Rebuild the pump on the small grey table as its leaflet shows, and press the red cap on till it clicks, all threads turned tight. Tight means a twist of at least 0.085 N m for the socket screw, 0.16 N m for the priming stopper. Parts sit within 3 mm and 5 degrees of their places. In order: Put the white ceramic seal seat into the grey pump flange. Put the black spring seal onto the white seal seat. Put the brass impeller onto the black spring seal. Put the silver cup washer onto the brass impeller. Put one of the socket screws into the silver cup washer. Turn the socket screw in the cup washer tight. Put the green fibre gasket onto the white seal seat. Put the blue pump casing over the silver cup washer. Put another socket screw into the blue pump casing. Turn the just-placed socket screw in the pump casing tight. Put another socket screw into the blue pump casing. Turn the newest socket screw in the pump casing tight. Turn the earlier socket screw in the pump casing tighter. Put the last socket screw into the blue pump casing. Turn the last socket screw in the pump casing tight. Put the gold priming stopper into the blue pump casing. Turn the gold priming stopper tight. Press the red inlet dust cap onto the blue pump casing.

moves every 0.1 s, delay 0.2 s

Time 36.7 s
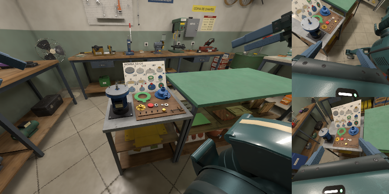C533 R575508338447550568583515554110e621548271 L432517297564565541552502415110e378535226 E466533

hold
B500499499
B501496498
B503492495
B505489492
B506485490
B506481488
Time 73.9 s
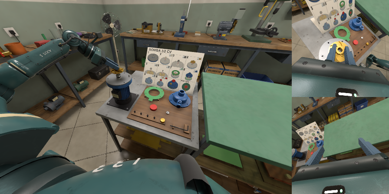C542 R635504231525550583592515463110e607544155 L461562377570567525534499406025e386543299 E520542

L500504500
L500504500
L500505500
L500505499
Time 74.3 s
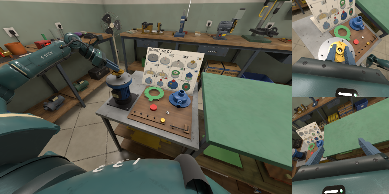C542 R635504231525550583592515463110e607544155 L461564377570567525534499406025e386543299 E520542

L500505499
L500505500
L500505500
L500505500
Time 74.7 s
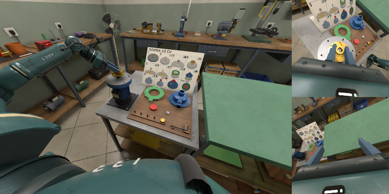C542 R635504231525550583592515463110e607544155 L461566377570567525534499406025e386544299 E520542

L499504500
L500500500
hold
hold
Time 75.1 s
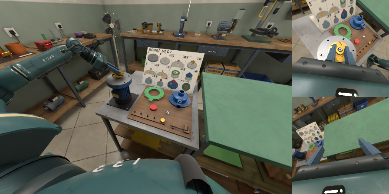C542 R635504231525550583592515463110e606544155 L461567377571566525534500406025e386544299 E520542

hold
hold
hold
L500500500500500500516
hold
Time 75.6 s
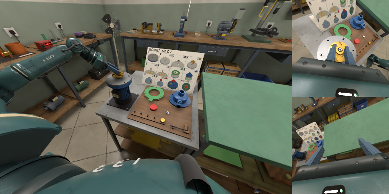C542 R635504231525550583592515463110e607544155 L461567377571566525534499406025e386544299 E520542

hold
hold
hold
hold
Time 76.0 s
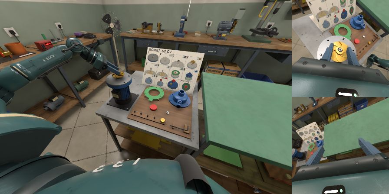C542 R635504231525550583592515463110e607544155 L461567377571566525534499406041e386544299 E520542

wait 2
L500491497
L502482493500499500500
L514482487
L529490482500498500497
L543502479500497500497
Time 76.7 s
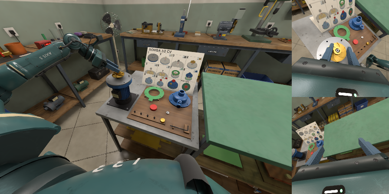C542 R635504231525550583592515463110e607544155 L463562374570566525535499406041e385543298 E520542

L549512478500497500497
L551519478500496500500
L550524479500496500500
L549528479500496500500
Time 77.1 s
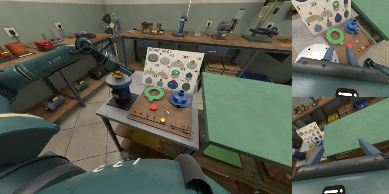C542 R634504231525550583592515463110e607544155 L484566365569567529540500408037e389545302 E520542

L547530480500495500495
L546532481500495500500e524514520
L544534481500496500500e529517520
L542536482500496500500e531522518
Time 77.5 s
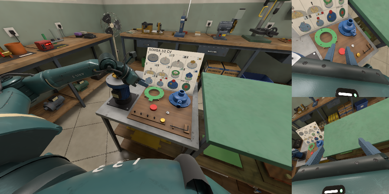C542 R635504231525550583592515463110e607544155 L505579356566567534546500411032e398551311 E520542

L541539482501496499500e534527515
L539540483501496500500
L535538485500496500500
L528532488
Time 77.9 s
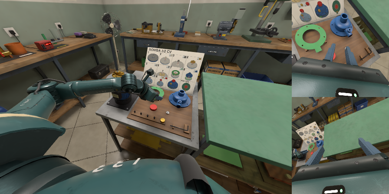C542 R634504231525550583592515463110e607544155 L523595348565566538551500414032e413562318 E520542

L519525491501499500500
L512517494501499500500
L507509497
L503504499
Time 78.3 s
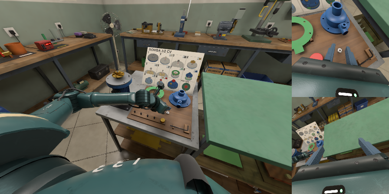C542 R635504231525550583592515463110e607544155 L533607343564566540553500415032e422571318 E520542

hold
hold
hold
L502506502
L504514504
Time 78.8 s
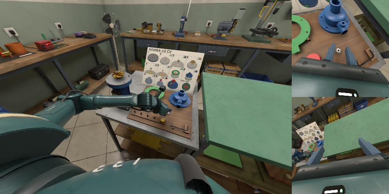C542 R634504231525550583592515463110e607544155 L534608343564566540553500415032e423572318 E520542

L504519503
L503520502
L502517501
L501512500e501502499
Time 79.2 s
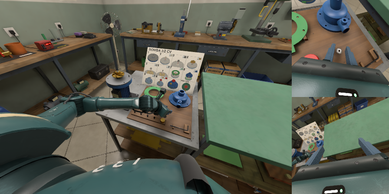C542 R634504231525550583592515463110e607544155 L536615344564566540553500415032e425576317 E520542

L500506500
L499501501499500500468
L499500500
L500500500
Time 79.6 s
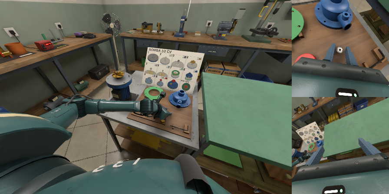C542 R635504231525550583592515463110e606544155 L536619344564566539553499415031e425576316 E520542

hold
hold
hold
L498490501
L495479502
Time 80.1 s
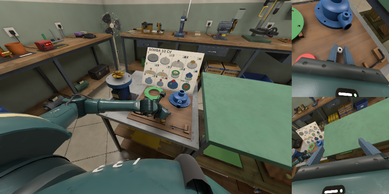C542 R634504231525550583592515463110e607544155 L536619344564566539553499415019e425576317 E520542

L487468506
L479461510500499499500
L471457513500498500500
L466456516500498500500e470469498
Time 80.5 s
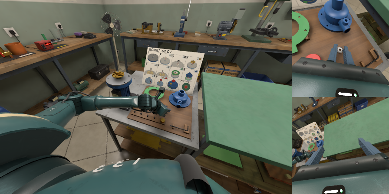C542 R635504231525550583592515463110e606544155 L531608346564566539553499415019e419569318 E520542

L463457517500498500500e468469494
L460459518500497500500e468470490
L459461519500497500500
L458463519500498500500
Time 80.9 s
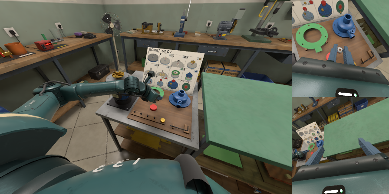C542 R635504231525550583592515463110e606544155 L516589353563566542556499417019e406556315 E520542

L456464520500498500500
L455466521500497500500
L454469521500497500500
L452472521500498500500
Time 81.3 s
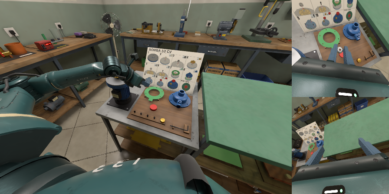C542 R635504231525550583592515463110e606544155 L499575361561566544559499419019e396549309 E520542

L450475522500498500500
L452481522500498500500
L456490521500498500500
L463499517
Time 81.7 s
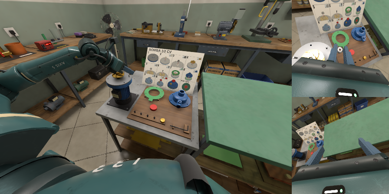C542 R635504231525550583592515463110e606544155 L475561371559566546562499421019e385542298 E520542

L474505511
L486507506
L494505503
hold
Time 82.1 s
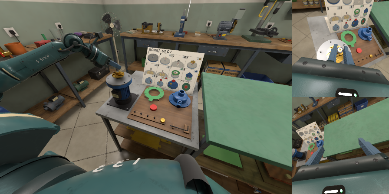C542 R635504231525550583592515463110e607544155 L461561378559566547563499422019e383542294 E520542

L500501500
hold
hold
hold
hold
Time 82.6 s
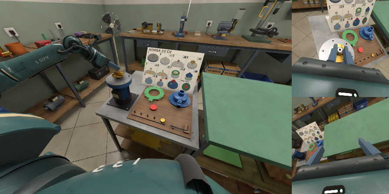C542 R635504231525550583592515463110e607544155 L460562378559566547563499422019e383542294 E520542

L500502499
L500503499
L500504499
L500505500
L500505500
L500505500
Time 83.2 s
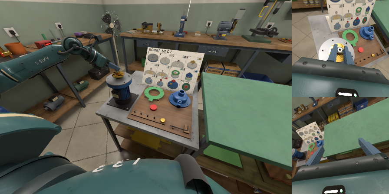C542 R635504231525550583592515463110e606544155 L460563378559566547563499422019e382542294 E520542

L500505500
L500504500
L500500500500500500500
hold
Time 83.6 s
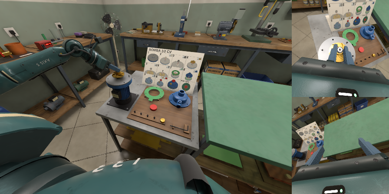C542 R635504231525550583592515463110e606544155 L460565378559565547563500422019e382542293 E520542

hold
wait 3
L500500500499500500514
hold
hold
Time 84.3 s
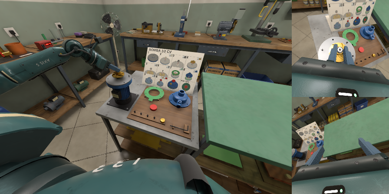C542 R635504231525550583592515463110e606544155 L460565378559566547563500422020e382542293 E520542

hold
hold
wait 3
L498492497500498500500
L497483493499495501500
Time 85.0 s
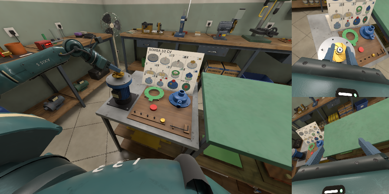C542 R635504231525550583592515463110e606544155 L460565378559566547563499422033e382542294 E520542

L500479485496486504500
L505482478493477506497
L512494475491469507500
L516508474489464506497
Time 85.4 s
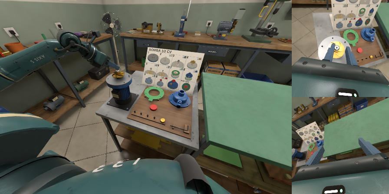C542 R634504231525550583592515463110e607544155 L461557371545572554578499437031e382540294 E520542

L516518475488462505500
L515522477487461504497
L515526479486460502500e542504538
L514528480486460499500e539496530
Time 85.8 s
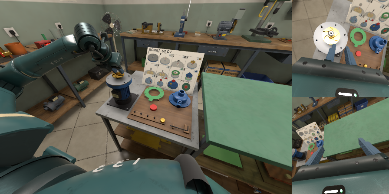C542 R634504231525550583592515463110e607544155 L467563360507583555599498489025e395542309 E520542

L513529480487461497500e532489522
Re500500500 L513529481487461496495e526484516
L513530483488460494500e520486511
L513532485489460491500e515499508
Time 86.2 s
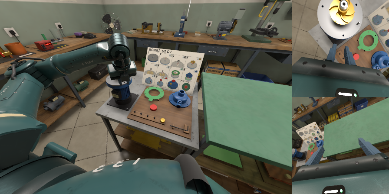C542 R634504231525550583592515463110e606544155 L473576352484593533588499547020e410538320 E520542

L513534486490460489500e510511505
L513536487492461489500e505518502
L512540489494462488500
L511540491496464488500
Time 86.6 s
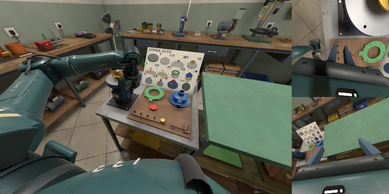C542 R635504231525550583592515463110e607544155 L479591346485599508545500590020e414541322 E520542

L508538494498469489500
L505533497500477492500
L502523499500487496500
L501514500
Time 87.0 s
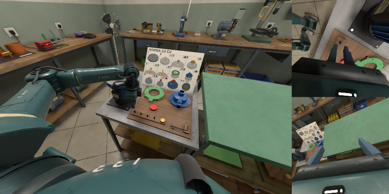C542 R634504231525550583592515463110e606544155 L483607343499600500500500600020e411550320 E520542

L500506500500500499500
hold
hold
L500500500
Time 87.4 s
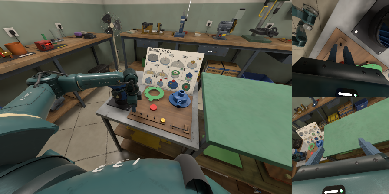C542 R635504231525550583592515463110e606544155 L483611343501600500496500600020e411552319 E520542

L500501500
L500507501
L500513501
L500514500
L500512500
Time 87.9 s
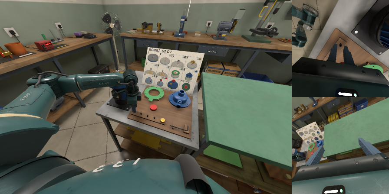C542 R635504231525550583592515463110e606544155 L483613343501600500496500600020e411552319 E520542

L500507501
L500503500500500500480
hold
hold
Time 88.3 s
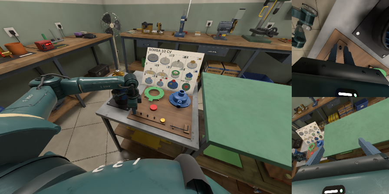C542 R635504231525550583592515463110e606544155 L483617343501600500496500600020e411554319 E520542

hold
hold
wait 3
L500492501
L500483500
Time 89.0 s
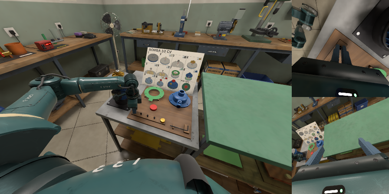C542 R635504231525550583592515463110e606544155 L483617343501600500496500600008e411554319 E520542

L499471498
L498461496
L496451496e496478501
L495444498
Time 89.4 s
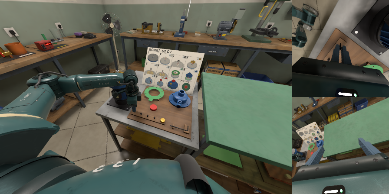C542 R635504231525550583592515463110e606544155 L483610343501600500496500600008e411552319 E520542

L494440501
L493439503
L491441507500496500500e501470500
L490442511500492500500e500457497
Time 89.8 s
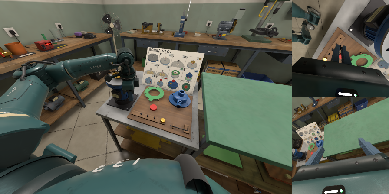C542 R635504231525550583592515463110e606544155 L480582342501600500496500600008e409540319 E520542

L487445517499488500500e500454494
L484447523499486500500e501455491
L480455531500485500500e503459490
L477464539501484500500e507463491
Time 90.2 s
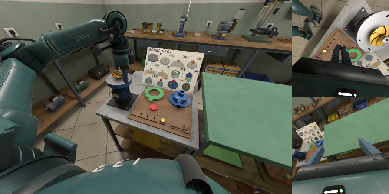C542 R634504231525550583592515463110e606544155 L475557348501600499483501598008e409521317 E520542

L475481546501484500500e510475496
L474500549501485500500e512490503
L479518541500488501500
L486528528501492501500
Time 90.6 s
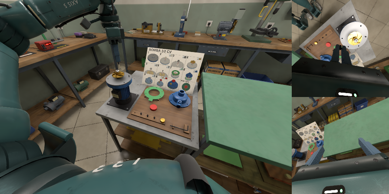C542 R635504231525550583592515463110e606544155 L465545366501600500460501591008e413510315 E520542

L493527515501496501500
L498520506
L500510502
hold
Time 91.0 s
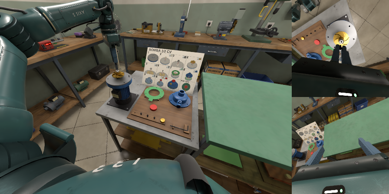C542 R634504231525550583592515463110e607544155 L459555377500600500450500587008e414514317 E520542

hold
hold
L500502499
L500503499
L499504500
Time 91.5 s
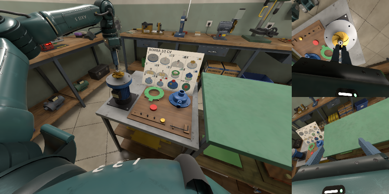C542 R635504231525550583592515463110e606544155 L459556377500600500450500587008e414514318 E520542

L500505500
L500506500
L500506500
L500506500
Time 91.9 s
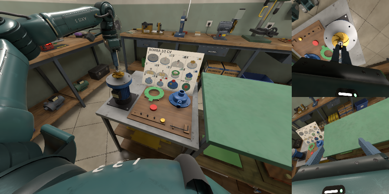C542 R635504231525550583592515463110e606544155 L459558377500600500450500587008e413515318 E520542

L500505500
L500505500
L500505500
L500506500
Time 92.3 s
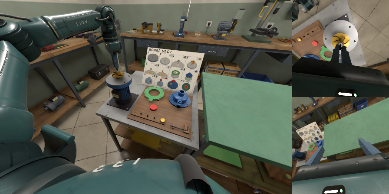C542 R635504231525550583592515463110e606544155 L459561377500600500450500587008e413516318 E520542

L500506500
L500505500
L500505500
L500506500
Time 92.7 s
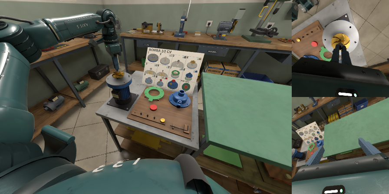C542 R635504231525550583592515463110e606544155 L459563377500600500450500587008e412517318 E520542

L500506500
L500500500
hold
hold
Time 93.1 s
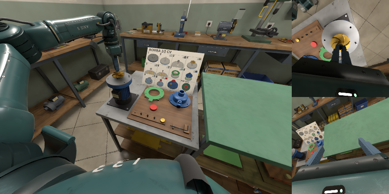C542 R635504231525550583592515463110e606544155 L459564377500600500450500587008e412517318 E520542

hold
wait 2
L501500500500523499500
L500500500500545499500
L500500500501553499500
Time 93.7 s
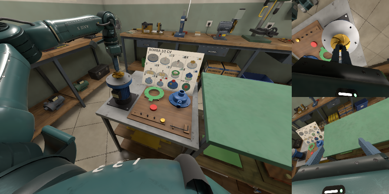C542 R635504231525550583592515463110e606544155 L459564377500600500450500587008e412517318 E520542

L500500500501554499500
L501500500501554500500
L501500500501553500500
L500500499501553500500e500501501
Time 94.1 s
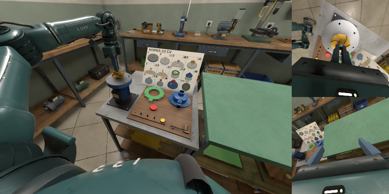C542 R635504231525550583592515463110e607544155 L459564377502600500522500597008e412519318 E520542

L500500499501554500500
L500500499501554500500
L500500499500554500500
L500500499500554500500e500500500
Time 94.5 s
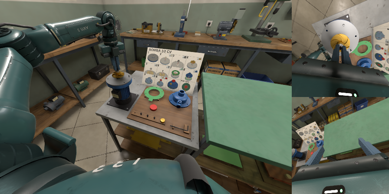C542 R635504231525550583592515463110e606544155 L459564377501600500586499551008e411520318 E520542

L500500499500554500500
L500500499501554500500
L500500499501554500500
L500500499500554500500
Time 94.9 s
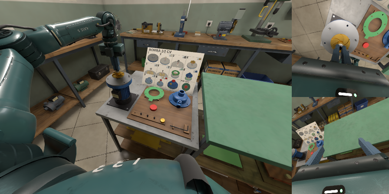C542 R635504231525550583592515463110e606544155 L459564377501600500592499462008e411522318 E520542

L500500499500553500500
L500500499500554500500e500498499
L500500500500554500500
L500500500501554500500
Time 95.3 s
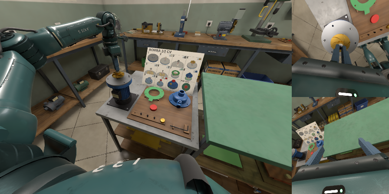C542 R634504231525550583592515463110e606544155 L459564377501600500535500406008e411522319 E520542

L500500500501554500500
L500500500501554500500
L500500500501553500500
L500500500501553500500
